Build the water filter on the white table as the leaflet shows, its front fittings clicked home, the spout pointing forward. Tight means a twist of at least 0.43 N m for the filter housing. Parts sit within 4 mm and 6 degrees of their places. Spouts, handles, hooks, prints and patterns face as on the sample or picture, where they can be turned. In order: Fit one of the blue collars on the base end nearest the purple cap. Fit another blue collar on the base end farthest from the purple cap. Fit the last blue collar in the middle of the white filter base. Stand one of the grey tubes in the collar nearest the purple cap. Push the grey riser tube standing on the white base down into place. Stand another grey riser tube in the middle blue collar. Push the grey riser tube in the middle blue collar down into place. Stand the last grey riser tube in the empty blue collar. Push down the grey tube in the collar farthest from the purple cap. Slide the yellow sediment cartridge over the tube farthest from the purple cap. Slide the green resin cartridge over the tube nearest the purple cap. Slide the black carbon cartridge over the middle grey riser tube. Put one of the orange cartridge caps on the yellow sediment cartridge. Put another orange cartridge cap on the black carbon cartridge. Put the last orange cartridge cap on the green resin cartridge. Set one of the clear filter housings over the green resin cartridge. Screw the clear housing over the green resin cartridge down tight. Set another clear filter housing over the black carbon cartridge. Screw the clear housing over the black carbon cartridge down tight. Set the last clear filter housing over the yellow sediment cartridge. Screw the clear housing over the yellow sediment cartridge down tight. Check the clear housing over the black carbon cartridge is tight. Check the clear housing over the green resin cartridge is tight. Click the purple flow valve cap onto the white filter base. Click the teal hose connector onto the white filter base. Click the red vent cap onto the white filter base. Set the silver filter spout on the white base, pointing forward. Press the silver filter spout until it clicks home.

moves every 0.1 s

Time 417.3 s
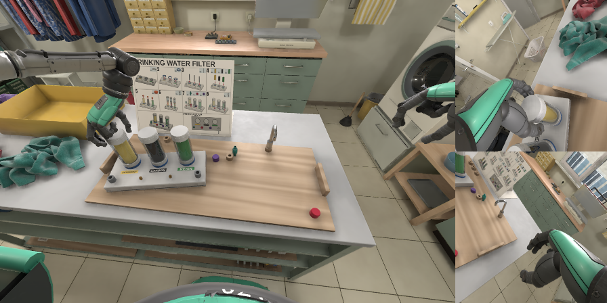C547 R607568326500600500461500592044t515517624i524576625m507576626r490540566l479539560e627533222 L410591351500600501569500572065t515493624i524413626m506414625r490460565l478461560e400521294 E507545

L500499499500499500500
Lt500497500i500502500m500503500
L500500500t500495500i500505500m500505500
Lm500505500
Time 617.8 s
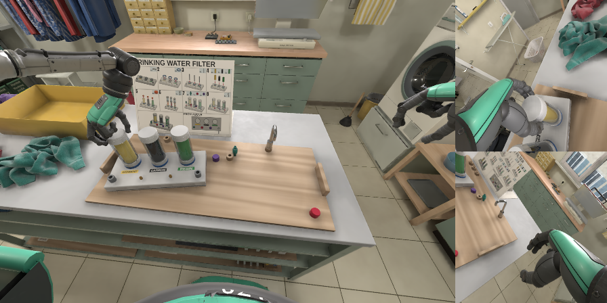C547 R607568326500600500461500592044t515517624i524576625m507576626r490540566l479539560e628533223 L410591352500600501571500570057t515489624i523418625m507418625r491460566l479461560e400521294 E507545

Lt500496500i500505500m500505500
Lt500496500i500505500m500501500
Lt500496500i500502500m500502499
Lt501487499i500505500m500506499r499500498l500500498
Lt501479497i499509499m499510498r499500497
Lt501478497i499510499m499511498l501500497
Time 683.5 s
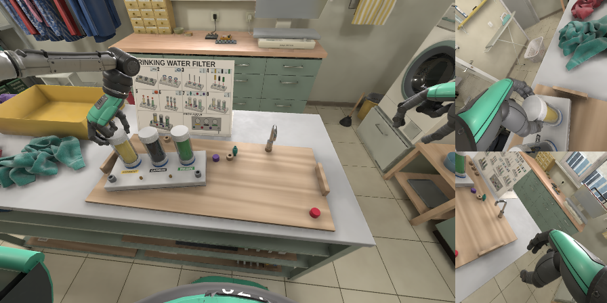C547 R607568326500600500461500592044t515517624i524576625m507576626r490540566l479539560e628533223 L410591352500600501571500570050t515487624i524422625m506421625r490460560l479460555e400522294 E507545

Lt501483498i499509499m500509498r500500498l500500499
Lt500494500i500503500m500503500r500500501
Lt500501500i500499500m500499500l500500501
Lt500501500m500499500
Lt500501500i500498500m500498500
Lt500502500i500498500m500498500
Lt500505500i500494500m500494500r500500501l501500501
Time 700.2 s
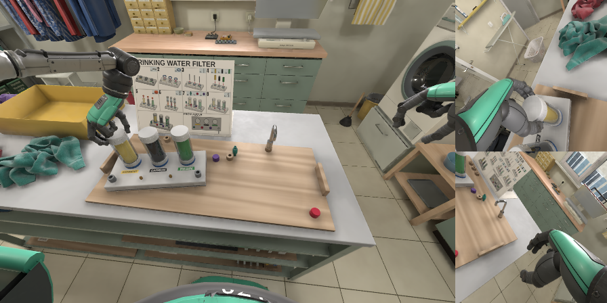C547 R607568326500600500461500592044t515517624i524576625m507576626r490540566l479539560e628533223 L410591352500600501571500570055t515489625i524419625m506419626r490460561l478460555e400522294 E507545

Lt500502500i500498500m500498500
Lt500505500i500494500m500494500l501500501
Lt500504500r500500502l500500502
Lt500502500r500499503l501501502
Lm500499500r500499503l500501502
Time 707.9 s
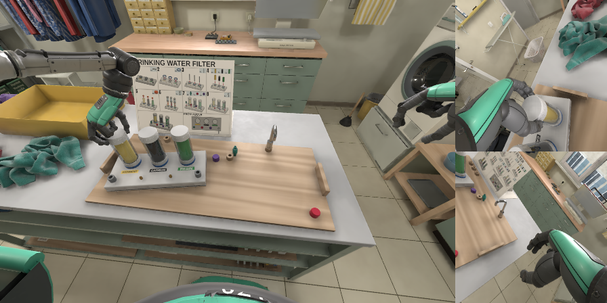C547 R607568326500600500461500592044t515517624i524576625m507576626r490540566l479539560e628533223 L410591352500600501571500570050t515487624i524422625m506421625r490460560l479460554e400522294 E507545

Lt500494500i500503500m500503500r500500501l500499500
Lt500501500i500499500m500499500l500500501
Lt500501500i500499500m500499500
Lt500501500i500498500m500498500
Lt500502500i500498500m500498500
Lt500505500i500494500m500494500r500500501l501500501
Lr500500502l501501502
Lt500502500r500499504l501501503
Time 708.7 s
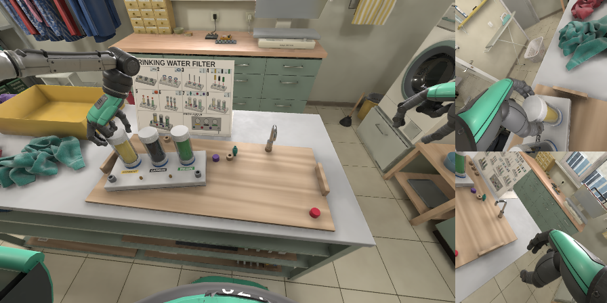C547 R607568326500600500461500592044t515517624i524576625m507576626r490540566l479539560e628533223 L410591352500600501571500570063t515492625i524415625m506415626r491460562l479460555e400522294 E507545

Lm500499500
Lr500500502l500500502
Lr499500502l500500502
Lt500498500i500503500m500503500
Lt500496500i500505500m500505500
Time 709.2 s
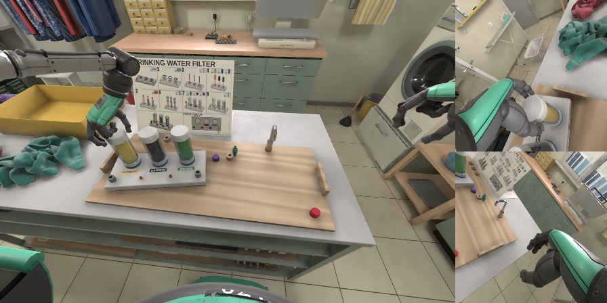C547 R607568326500600500461500592044t515517624i524576625m507576626r490540566l479539560e628533223 L410591352500600501571500570062t515492625i524415625m506415626r490460566l479461559e400522294 E507545

Lm500505500
Lt500496500i500505500m500505500
Lt500496500i500505500m500505500
Li500505500m500505500
Lt500498500i499501500m500502500
Lt500489499i499505500m500505499r500500498l500499499
Lt501480497i499508499m500509497r500500497l500500497
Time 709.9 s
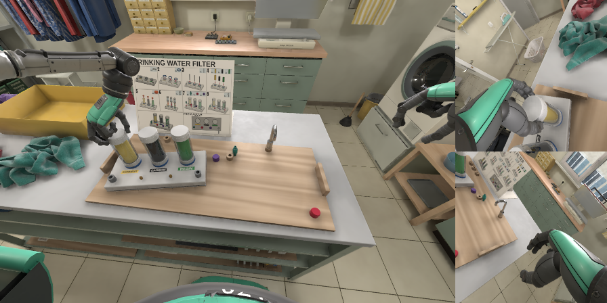C547 R607568326500600500461500592044t515517624i524576625m507576626r490540566l479539560e628533223 L410591352500600501571500570053t515488625i524421626m506421626r490460566l479461559e400522294 E507545

Lt501478497i499510499m500510497l501500497
Lt501477496i499512498m500512497r500500497l501500497
Li499513498m500513497r500500497
Ll500500498
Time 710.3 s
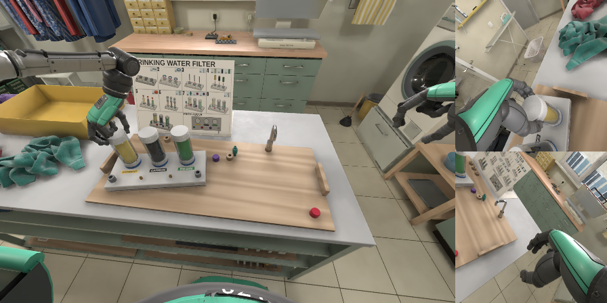C547 R607568326500600500461500592044t515517624i524576625m507576626r490540566l479539560e628533223 L410591352500600501571500570050t515487624i524422625m506421625r490460561l479461555e400522294 E507545

Lm500512497r500500497l500500498
hold
Lt501483498i499509499m500509498
Lt500494500i500503500m500503500r500500501
Lt500501500i500499500m500499500l500500501
Lt500501500i500499500m500499500
Lt500502500i500498500m500498500
Lt500502500i500498500m500498500
Lt500505500i500493500m500494500r500500501l501500501
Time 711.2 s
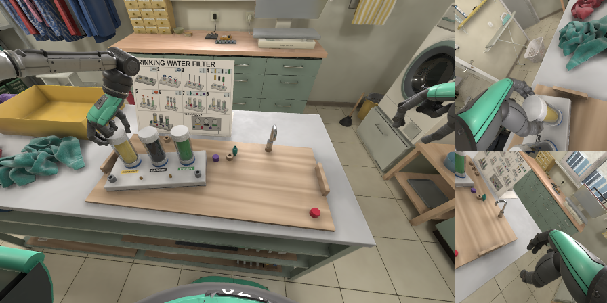C547 R607568326500600500461500592044t515517624i524576625m507576626r490540566l479539560e628533223 L410591352500600501571500570057t515490625i525419626m506418626r490460561l478461554e400522294 E507545

Lt500504500i499494500r500500502l500500502
Lt500502500i499496500r500499503l501501503
Lr500499503
Lr500500502l500500502
Lr500500502l500500502
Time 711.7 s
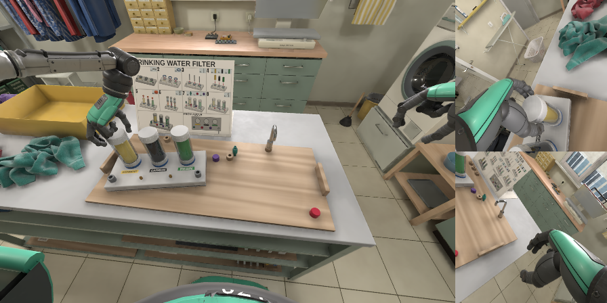C547 R607568326500600500461500592044t515517624i524576625m507576626r490540566l479539560e628533223 L410591352500600501571500570064t515493625i524414626m506414626r490460564l479461558e400522294 E507545

Lt500498500i500502500m500503500r500500502
Lt500496500i500504500m500505500
Lm500505500
Lt500496500i500504500m500505500
Lt500496500i500505500m500505500
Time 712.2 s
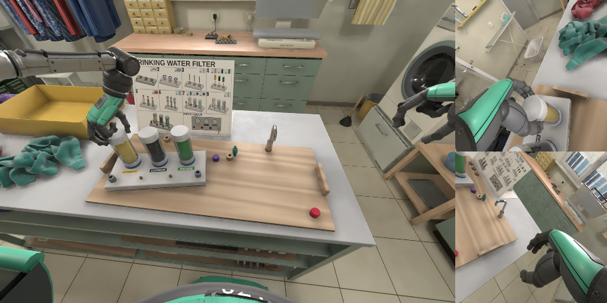C547 R607568326500600500461500592044t515517624i524576625m507576626r490540566l479539560e628533223 L410591352500600501571500570054t515489625i524419626m506420626r490459566l479461559e400522294 E507545

Lt500496500m500505500
Lt500501500i500505500m500500499
Lt500496500i500502500m500503499
Lt500487498i499505499m500507498r500500498l500499498
Lt501478497i499508499m500511498r500500497l501500497
Lt501478496i499510498l501499497
Lt501477496i499512498m500513497r500500497l501499497
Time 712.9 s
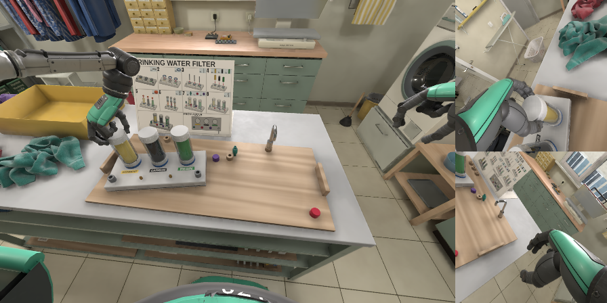C547 R607568326500600500461500592044t515517624i524576625m507576626r490540566l479539560e628533223 L410591352500600501571500570051t515486624i524421625m506421625r490459563l479461556e400522294 E507545

Lr500500497
Ll500500498
Lr500500497l500500498
Lt501483498i499509499m500509498
Lt500494500i500503500m500503500r500499500l500499500
Lt500501500i500499500m500499500r500500502l500500501
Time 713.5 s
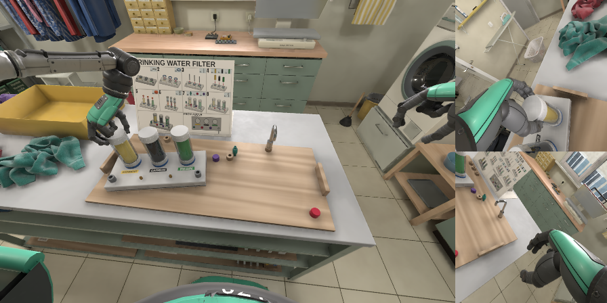C547 R607568326500600500461500592044t515517624i524576625m507576626r490540566l479539560e628533223 L410591352500600501571500570052t515488625i524421625m506421626r490459560l479460553e400522294 E507545

Lt500501500i500499500m500499500
Lt500501500i500498500m500498500
Lt500502500i500498500m500498500
Lt500505500i500494500m500494500r500500501l500500501
Lr500500502l501501502
Lt500502500l500501504
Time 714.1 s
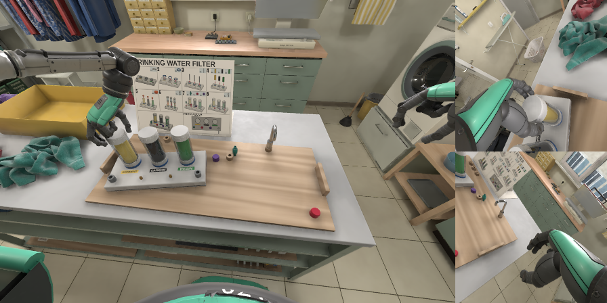C547 R607568326500600500461500592044t515517624i524576625m507576626r490540566l479539560e628533223 L410591352500600501571500570064t515493625i524414625m506414626r490459562l479461556e400522294 E507545

Lr500500502
Lm501500500r500500502
Ll500500502
Lt500498500i500503500m500503500r500500502
Lt500496500i500505500m500505500
Lt500496500i500505500m500505500
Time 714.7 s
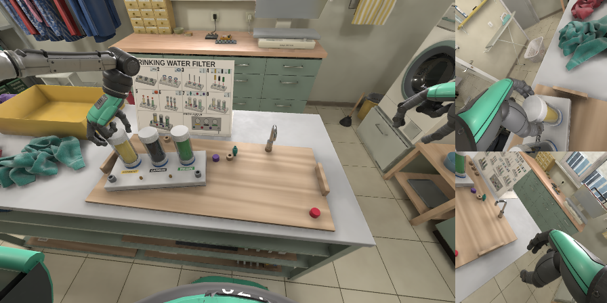C547 R607568326500600500461500592044t515517624i524576625m507576626r490540566l479539560e628533223 L410591352500600501571500570060t515491625i524416625m506416626r490460565l478461560e400522294 E507545

Lt500496500i500505500m500505500
Lt500496500i500505500m500505500
Lt500496500i500505500m500505500
Lt500497500i499502500m500502499
Lt501488499i499505500m500505499r500500498l501499498
Lt501480497i499508499m500509497r500500497
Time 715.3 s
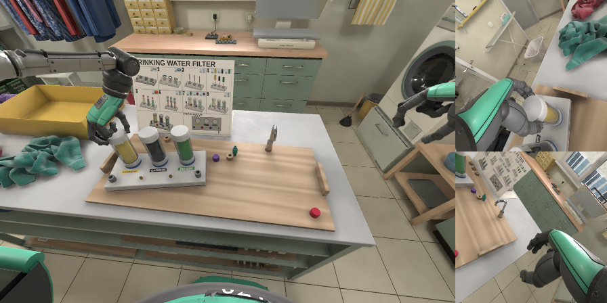C547 R607568326500600500461500592044t515517624i524576625m507576626r490540566l479539560e628533223 L410591352500600501571500570052t515488625i524421626m506420625r490459565l479461559e400522294 E507545

Lt501478496i499510498m500510497l501500497
Lt501477496i499512498m500513497r500500497l501500497
Lr500500497
Ll500500498
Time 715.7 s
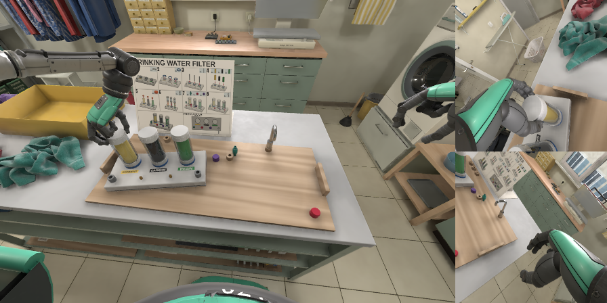C547 R607568326500600500461500592044t515517624i524576625m507576626r490540566l479539560e628533223 L410591352500600501571500570050t515487624i524421625m506421625r491460561l479460555e400522294 E507545

Lr499500497l500500498
hold
Lt501483498i499509499m500509498r500500498
Lt500494500i500503500m500503500r500500501
Lt500501500i500499500m500499500l500500501
Lt500501500i500499500m500499500
Lt500501500i500498500m500498500r500500501
Lt500502500i500498500m500498500
Lt500505500i500494500m500494500r500500501l501500501
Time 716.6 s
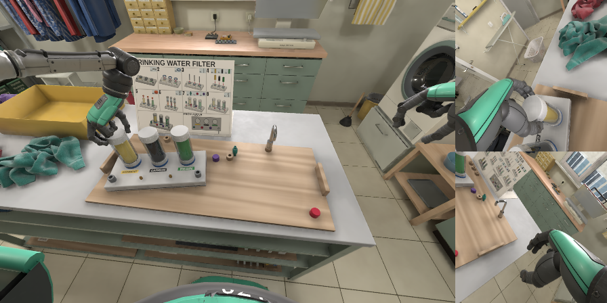C547 R607568326500600500461500592044t515517624i524576625m507576626r490540566l479539560e628533223 L410591352500600501571500570057t515490625i524419625m506418625r490460560l479460555e400522294 E507545

Lm500495500r500500502l500500502
Lt500503500
Li499499500r500500502l500500502
Lt500499500r500500502l500500502
Lt500499500r500500502
Lt500498500i500503500m500503500r500500503l500500502
Lt500496500i500505500m500505500
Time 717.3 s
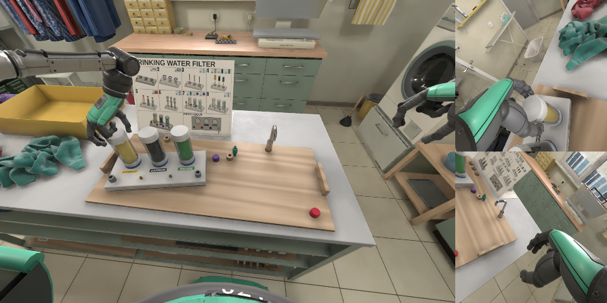C547 R607568326500600500461500592044t515517624i524576625m507576626r490540566l479539560e628533223 L410591352500600501571500570063t515493625i523414625m506414625r490460565l478461558e400522294 E507545

Lt500496500i500505500m500505500
Lt500496500i500505500m500505500
Lt500496500i500505500m500505500
Lt500496500i500505500m500505500
Li500502500m500502500
Lt501488499i500505500m500505499r500500498l501500498
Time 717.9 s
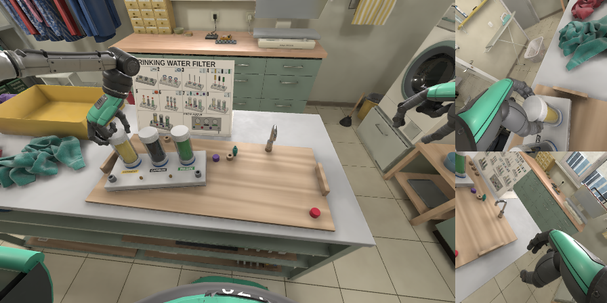C547 R607568326500600500461500592044t515517624i524576625m507576626r490540566l479539560e628533223 L410591352500600501571500570053t515489625i524421626m506421626r490460566l478461559e400522294 E507545

Lt501479497i499509499m500509497r500500497
Lt501478496i499510498m500510497l501500497
Lt501477496i499512498m500512497r500500497
Lr500500497l501500498
Lr500500497l500500498
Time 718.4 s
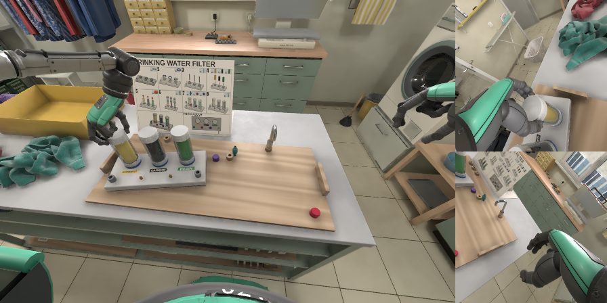C547 R607568326500600500461500592044t515517624i524576625m507576626r490540566l479539560e628533223 L410591352500600501571500570050t515486624i524421625m506421625r490460562l479461556e400522294 E507545

Lm500512497r500500497l500500498
hold
Lt501483498i499509499m500509498l500500499
Lt500494500i500503500m500503500r500500501
Lt500501500i500499500m500499500l500500501
Lt500501500i500499500m500499500
Lt500501500i500498500m500498500
Lt500502500i500498500m500498500
Lt500505500i500494500m500494500r500500501l500500501
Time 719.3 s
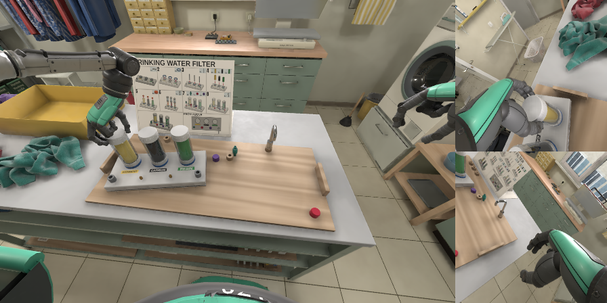C547 R607568326500600500461500592044t515517624i524576625m507576626r490540566l479539560e628533223 L410591352500600501571500570056t515489625i524419625m506419626r491460561l479460555e400522294 E507545

Lr500500502l500500502
Lt500503500r500499504l500500503
Li499499500m500499500l501501503
Lr500500502l500500502
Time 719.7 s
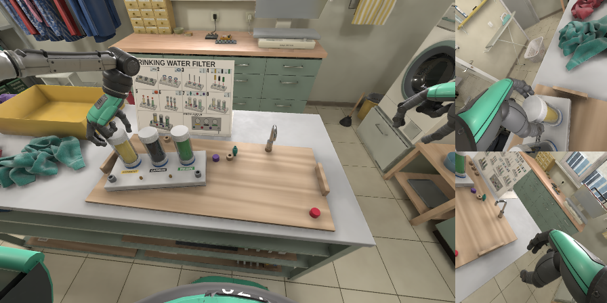C547 R607568326500600500461500592044t515517624i524576625m507576626r490540566l479539560e628533223 L410591352500600501571500570065t515493625i524414625m506413626r491460564l479461558e400522294 E507545

Lt500499500r499500502l500500502
Lt500497500i500503500m500503500
Lt500495500i500505500m500505500
Lm500505500
Lt500496500i500505500m500505500
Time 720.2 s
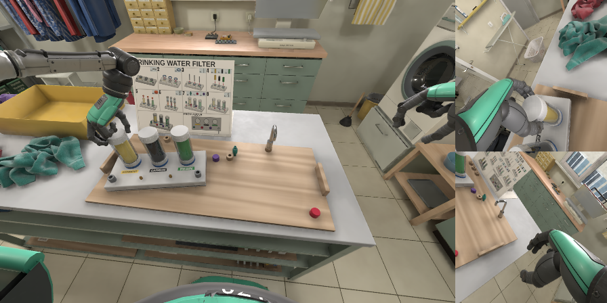C547 R607568326500600500461500592044t515517624i524576625m507576626r490540566l479539560e628533223 L410591352500600501571500570055t515489625i523419625m506419626r490460566l478461560e400522294 E507545

Lt500496500i500505500m500505500
Lt500496500i500505500m500505500
Li500501500m500502499
Lt500488499i500505500m500505499r500500498l501500498
Lt501479497i499509499m500509498r500500497
Lt501478496i499510498m500510497l501500497
Lt501477496i499512498m500513497r500500497
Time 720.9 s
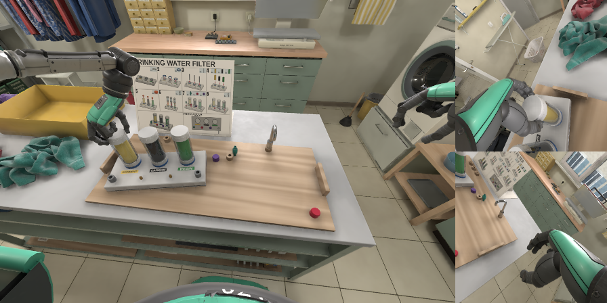C547 R607568326500600500461500592044t515517624i524576625m507576626r490540566l479539560e628533223 L410591352500600501571500570051t515486624i524421625m506421625r490460563l479461557e400522294 E507545

Lr500500497l501500497
hold
Lr500500497l500500498
Ll500500498
Lt501483498i499509499m500509498
Lt500494500i500503500m500503500r500500501l501500500
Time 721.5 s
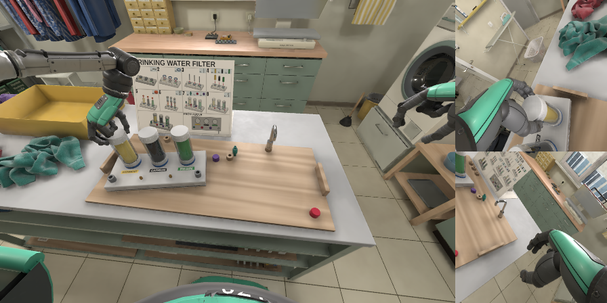C547 R607568326500600500461500592044t515517624i524576625m507576626r490540566l479539560e628533223 L410591352500600501571499570052t515487625i524421625m506421626r490460560l479461554e400522294 E507545

Lt500501500i500499500m500499500l501500501
Lt500501500i500499500m500499500
Lt500501500i500498500m500498500l500500501
Lt500502500i500498500m500498500
Lt500505500i500494500m500494500r500500501l500500501
Lr500500502l500500502
Lt500503500r500499503l500500503
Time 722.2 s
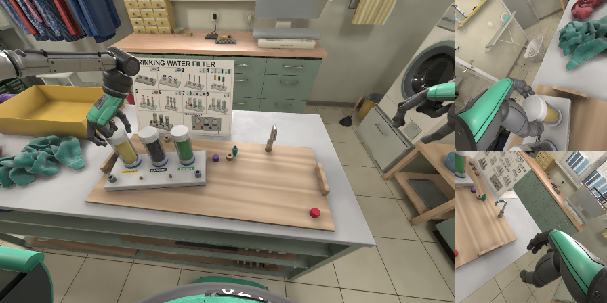C547 R607568326500600500461500592044t515517624i524576625m507576626r490540566l479539560e628533223 L410591352500600501571500570064t515493625i524414625m506414626r490460562l478461556e400522294 E507545

Lm500499500r500499503l500500503
Lt500499500i499500500r500500502
Lt500499500r500500502l500500502
Lt500498500i500503500m500503500r500500502
Lt500496500i500505500m500505500
Li500505500m500505500
